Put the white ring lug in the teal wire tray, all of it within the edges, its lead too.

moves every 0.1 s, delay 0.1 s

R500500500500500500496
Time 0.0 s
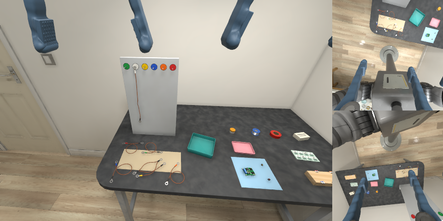C533 R538507302500600500400500503124e606483277 L476509307501600500600499497124e409478269

R497502504501503500500
R493504509503508500487
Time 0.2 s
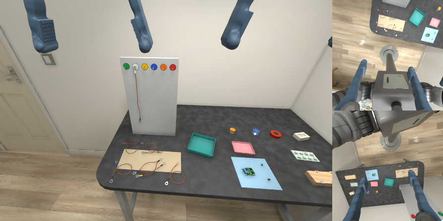C533 R538507302500600500400500504124e606483277 L476509307501600500600499497124e409478269

R487509518505515501500
R481513527507522502474
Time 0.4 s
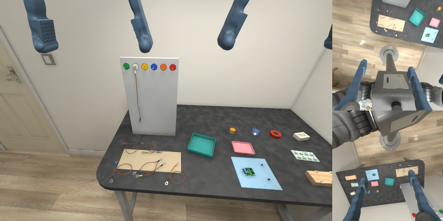C533 R537507303500600502400500508123e605483278 L476509307501600500600499497124e409478269

R475517538510531503500
R468521547512538505488
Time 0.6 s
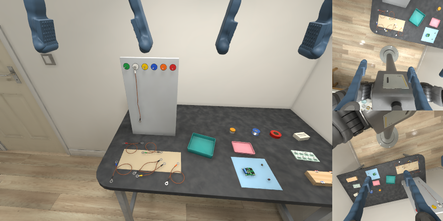C533 R533510310500600507403498525098e603485283 L476509307501600500600499497124e409478269

R463524553514543507500
R461526556515546509487
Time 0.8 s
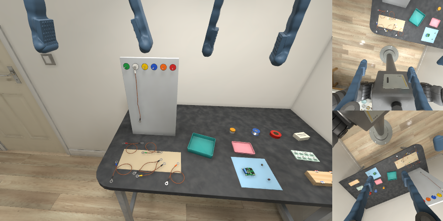C533 R529513315500599512409494541086e601486286 L476509307501600500600499497124e409478269

R460526558515546511500
R459526558516546513487
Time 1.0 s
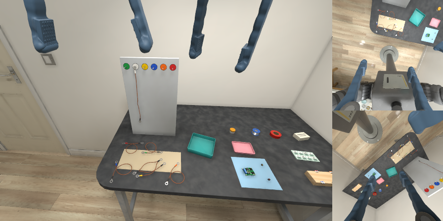C534 R523517322500598521423487562073e598488289 L477509305501600500600499497124e409478268

R459526558516546515500e473521538
R459526558516545517487
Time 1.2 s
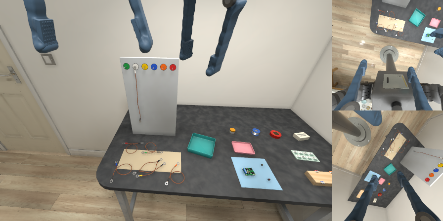C533 R516521333499596529441476577060e593490298 L476509307501600500600499497124e409478269

R460526558516545519500
R460526559516544521487
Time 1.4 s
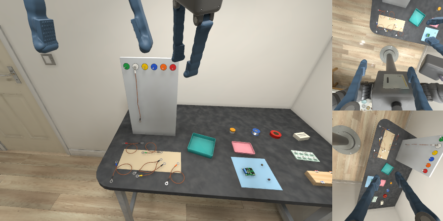C533 R510525343499593537464465587047e588493304 L476509307501600500600499497124e409478269

R460526558517543522500
R460526558517542523494
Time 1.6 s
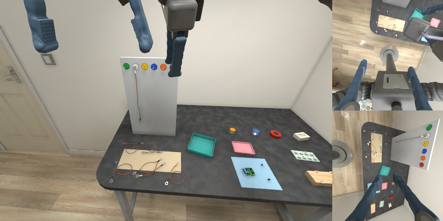C533 R503530352499590545491456589034e583497309 L476509307501600500600499497124e409478269

R460526558517541525500
R460526558517540526500
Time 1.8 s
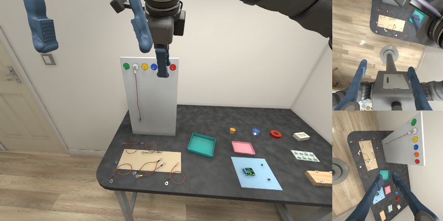C534 R496535361500584554524447582028e575503313 L477509305501600500600499497124e409478268

R460526558517538528500
R460525558518537529500e460529520
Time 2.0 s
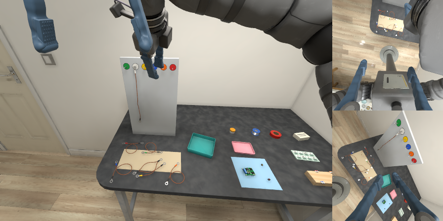C533 R489539372501579561548446569028e568507320 L476509307501600500600499497124e409478269

R460525558518536531500e460523515
R460525558518535532500e458517509
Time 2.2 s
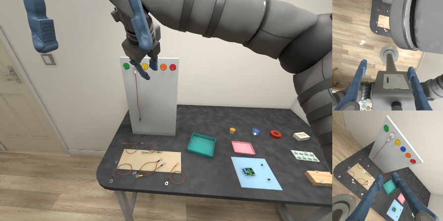C534 R485542377502575566564448557028e566510319 L477509305501600500600499497124e409478268

R460525558518533533500e455515506
R461525558519532534500e452515503
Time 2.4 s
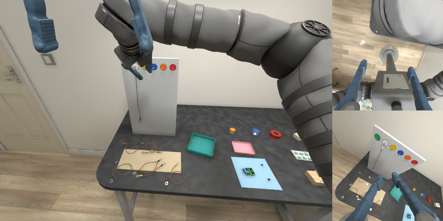C533 R476547391503567574585459534028e555514323 L476509307501600500600499497124e409478269

R463523554518529533500e453516501
R467520548517524530500e455515499
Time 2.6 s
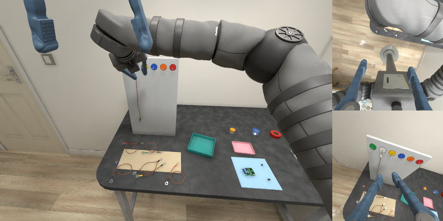C534 R472550395505562578593470519028e551515321 L477509305501600500600499497124e409478268

R473516539514519525500e462513498
R480512531511514520500e469510496
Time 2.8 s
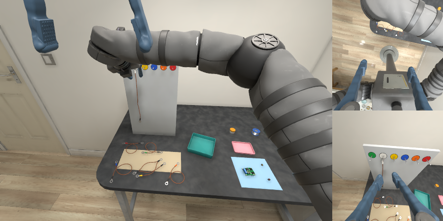C533 R465554406506555583599487501028e540519323 L476509307501600500600499497124e409478269

R487507521508509514500e479506497
R493504512
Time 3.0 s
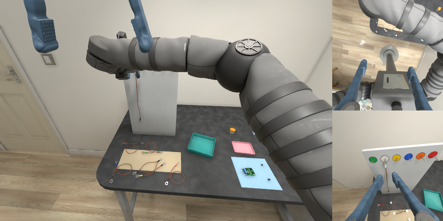C534 R463556408507552585600497494028e536520320 L477509305501600500600499497124e410478268

hold
hold
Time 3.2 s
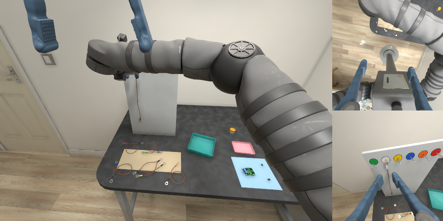C534 R462556409506550586600500493028e535520320 L477509305501600500600499497124e409478268

hold
hold
R501502507e497500499
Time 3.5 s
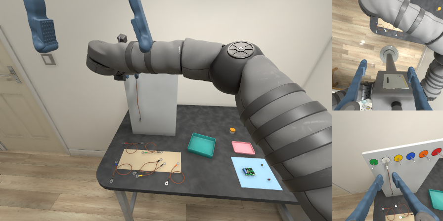C533 R461556412506550586600500493028e534520322 L476509307501600500600499497124e409478269

R502503515e494501499
R503505521e493505500
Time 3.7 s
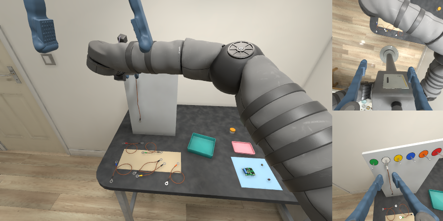C533 R462556413506550586600500493028e534520322 L476509307501600500600499497124e409478269

R503505523
R502505521
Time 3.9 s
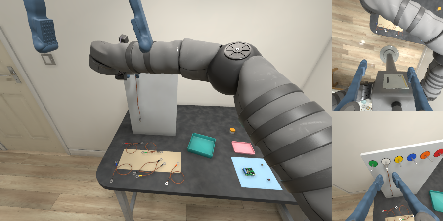C533 R462557415506550586600500493028e533521322 L476509307501600500600499497124e409478269

R502505518
R501503513
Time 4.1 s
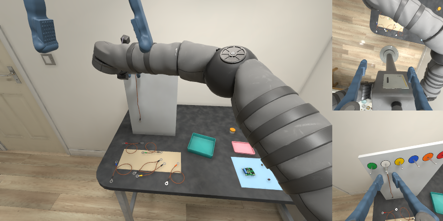C533 R462558419506550586600500493028e531523323 L476509307501600500600499497124e409478269

R501502509
R500501505
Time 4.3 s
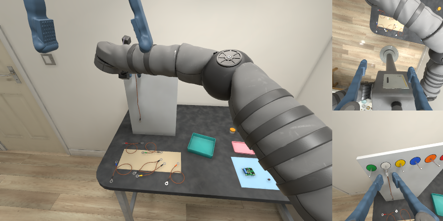C533 R463559421506550586600500493028e531524323 L476509307501600500600499497124e409478269

hold
R500500501
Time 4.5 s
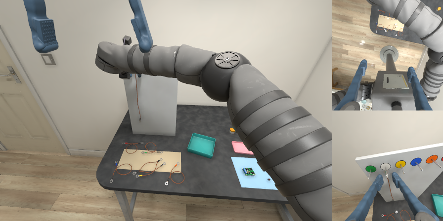C534 R464559420506550586600500493028e531525321 L477509305501600500600499497124e409478268

R500500500500500500472
R500500500
hold
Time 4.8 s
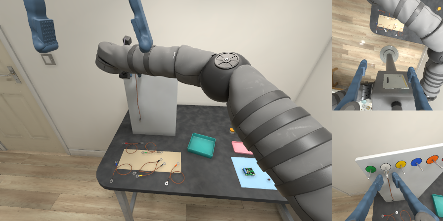C533 R463559422506550586600500493028e530525323 L476509307501600500600499497124e409478269

hold
hold
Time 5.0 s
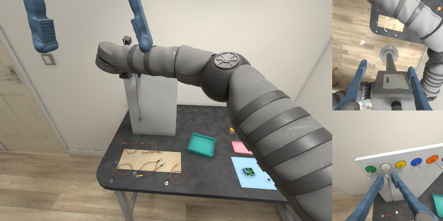C533 R463559422506550586600500493012e530525323 L476509307501600500600499497124e409478269

hold
hold
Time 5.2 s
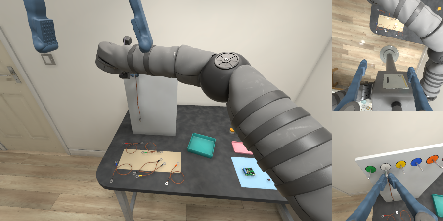C533 R463559422506550586600500493004e530525323 L476509307501600500600499497124e409478269

hold
R500499497
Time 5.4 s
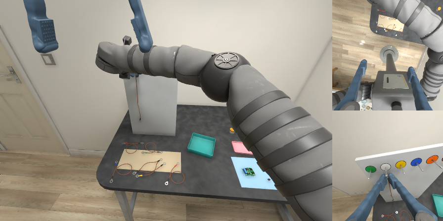C533 R463559422506550586600500493004e530525323 L476509307501600500600499497124e409478269

R500498493
R499497488
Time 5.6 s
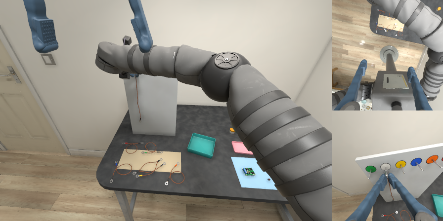C534 R463559420506550586600500493004e531525321 L477509305501600500600499497124e409478268

R499497484
R499498481500500500500
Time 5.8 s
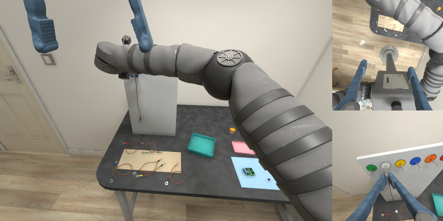C533 R462558420506550586600500493004e531524323 L476509307501600500600499497124e409478269

R502499480
R513502478500501500500
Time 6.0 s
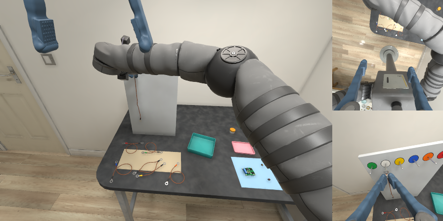C533 R462558416506550587600500493004e533521322 L476509307501600500600499497124e409478269

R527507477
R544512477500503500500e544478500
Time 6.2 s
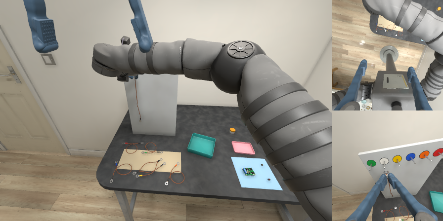C533 R465558413506549587600500493004e538519323 L476509307501600500600499497124e409478269

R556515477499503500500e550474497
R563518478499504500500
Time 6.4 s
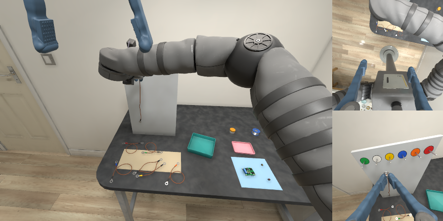C534 R472560408507549587600500492004e542517321 L477509305501600500600499497124e409479268

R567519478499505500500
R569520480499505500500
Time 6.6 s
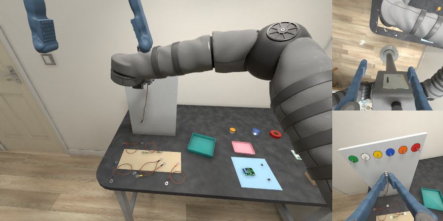C533 R481562407508549587600500491004e550513322 L476509307501600500600499497124e409478269

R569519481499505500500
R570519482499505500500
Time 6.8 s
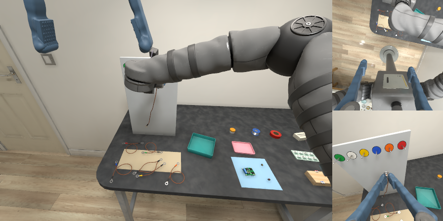C534 R495567401511549586599500487004e564510319 L477509305501600500600499497124e409479268

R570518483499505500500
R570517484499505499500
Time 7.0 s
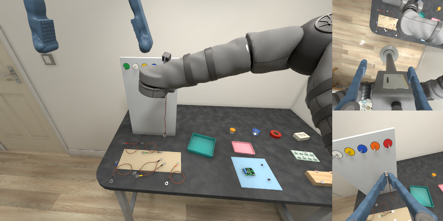C533 R503569401512549586599501486004e568510321 L476509307501600500600499497124e409478269

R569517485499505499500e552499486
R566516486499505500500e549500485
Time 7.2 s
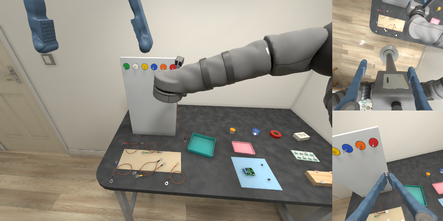C533 R517572398515550586599500483004e581510319 L476509307501600500600499497124e409478269

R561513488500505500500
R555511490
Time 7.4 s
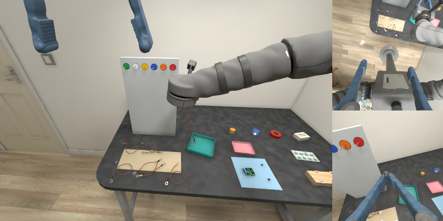C534 R528574393517550585598500480004e590510314 L477509305501600500600499497124e409479268

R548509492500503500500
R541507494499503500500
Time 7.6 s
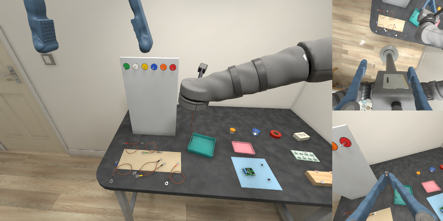C533 R533575394518550585598500479004e592510315 L476509307501600500600499497124e409478269

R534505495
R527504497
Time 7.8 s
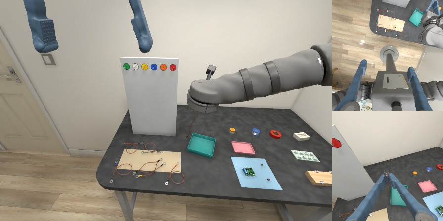C533 R541577393519550584597500478004e600512312 L476509307501600500600499497124e409478269

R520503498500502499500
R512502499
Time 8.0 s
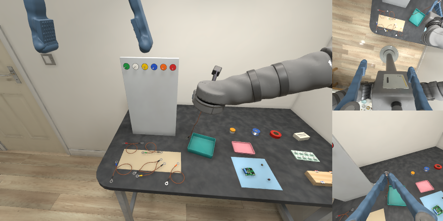C533 R545577393520550584597500477004e604512310 L476509307501600500600499497124e409478269

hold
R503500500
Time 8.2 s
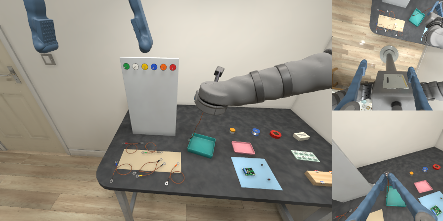C533 R546577393521550584597500476004e604512310 L476509307501600500600499497124e409478269

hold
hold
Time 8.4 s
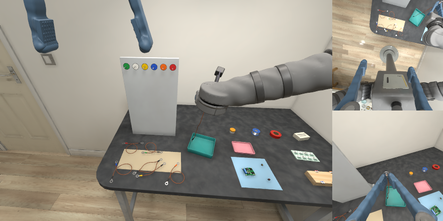C533 R546577393521550584597499476004e604512310 L476509307501600500600499497124e409478269

hold
hold
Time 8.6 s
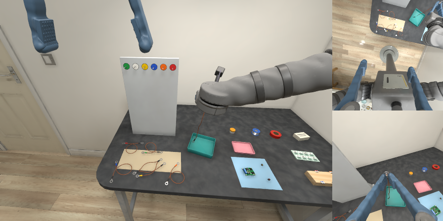C533 R546577393521550584597499476004e604512310 L476509307501600500600499497124e409478269

hold
hold
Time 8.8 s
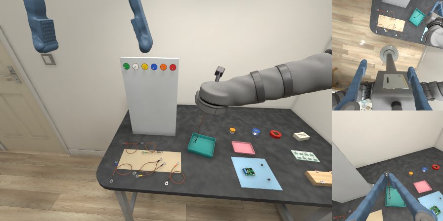C533 R546577393521550584597499476004e604512310 L476509307501600500600499497124e409478269

hold
hold
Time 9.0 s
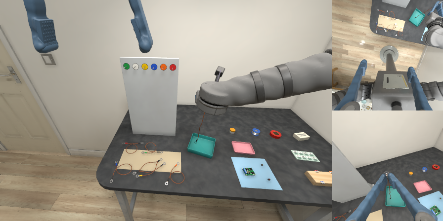C533 R546577393521550584597499476004e604512310 L476509307501600500600499497124e409478269

hold
hold
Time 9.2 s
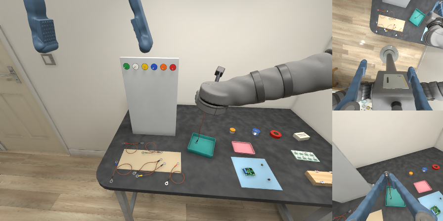C533 R546577393521550584597499476004e604512310 L476509307501600500600499497124e409478269

hold
hold
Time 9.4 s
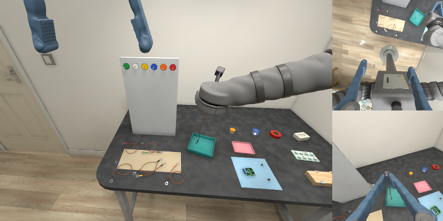C533 R546577393521550584597499476004e604512310 L476509307501600500600499497124e409478269

hold
hold
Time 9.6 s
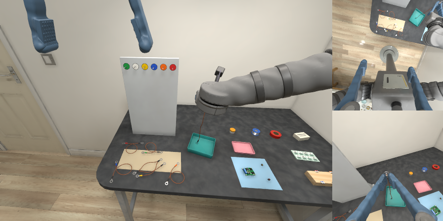C533 R546577393521550584597499476004e604512310 L476509307501600500600499497124e409478269

hold
hold
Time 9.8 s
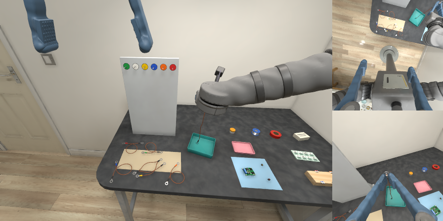C533 R546577393521550584597499476004e604512310 L476509307501600500600499497124e409478269

hold
R504508497
R510516495
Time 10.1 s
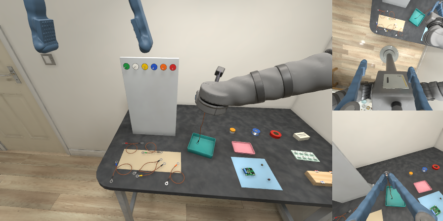C533 R546577393521550584597499476004e604512310 L476509307501600500600499497124e409478269

R519521493e514507494
R527521494e516501489
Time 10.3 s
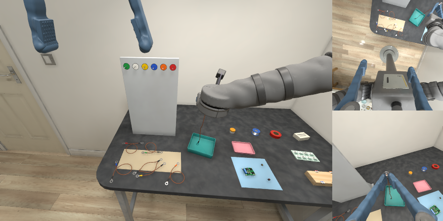C533 R548580392521550584597499476004e605513310 L476509307501600500600499497124e409478269

R533521501e515496487
R534522512e511496489
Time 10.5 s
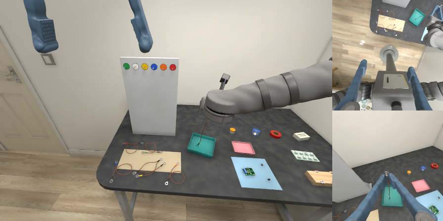C534 R553584389521550584597500476004e608514306 L477509305501600500600499497124e409478268

R529523527499500501500e506505498
R520524539498500501500e505521509
